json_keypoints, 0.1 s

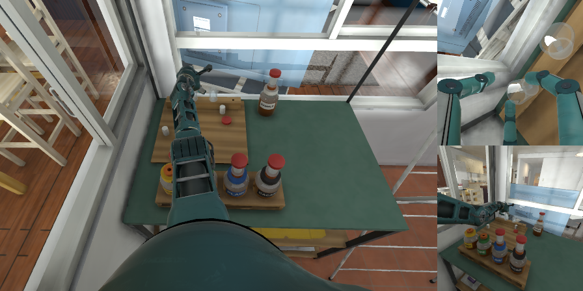R 837 0 121, 64 -11 -76, -75 13 -65, 52, tips 0 -35 152, 30 17 152, -30 17 152. Base. Head -8 55. Camera 102 -10 714, 57 -8 -82, -14 -99 0
{"arm": {"points": [759.8, 13.0, 212.0, 864.0, -4.8, 144.7, 810.0, 4.3, 97.5], "thumb": [0.0, -34.7, 152.2], "index": [29.7, 17.1, 152.1], "middle": [-29.8, 17.2, 152.2]}, "base": [0.0, 0.0, 0.000], "head": [-0.140, 0.961]}

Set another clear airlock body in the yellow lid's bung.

{"arm": {"points": [760.8, 13.7, 209.7, 865.2, -4.0, 142.6, 811.3, 5.2, 95.3], "index": [29.5, 17.5, 152.1], "middle": [-29.7, 17.7, 152.2]}, "head": [-0.137, 0.961]}
